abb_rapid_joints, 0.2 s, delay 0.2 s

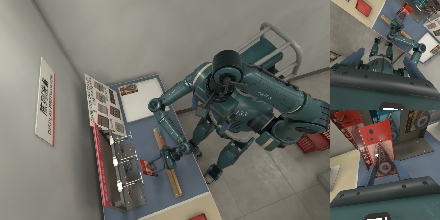R joints 60 21 -86 107 2 -103 102, 522 -87 142, 81 -30 -50, -39 -92 -8, 52. L joints 158 2 -119 54 158 -116 49, 351 28 623, 0 0 -100, 0 -100 0, 110. Torso joints 445. Base. Camera 639 166 1106, -34 -43 -84, -77 64 -1
T_ROB_R: MoveAbsJ [59.7,21.0,-86.1,106.6,1.8,-103.3,101.8], vmax, fine, tool0;
T_ROB_R: g_MoveTo 52.3;
T_ROB_L: MoveAbsJ [158.3,2.0,-118.8,53.5,157.9,-115.5,49.3], vmax, fine, tool0;
T_ROB_L: g_MoveTo 110.0;
Set_torso [444.9];
Set_base [0.0,0.0,0.0];

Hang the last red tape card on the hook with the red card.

T_ROB_R: MoveAbsJ [61.3,7.9,-91.8,87.7,-11.4,-101.0,106.0], vmax, fine, tool0;
T_ROB_R: g_MoveTo 49.8;
T_ROB_L: MoveAbsJ [158.4,2.1,-118.8,53.9,157.9,-115.3,49.4], vmax, fine, tool0;
Set_torso [445.8];
Set_base [-0.1,0.0,0.0];
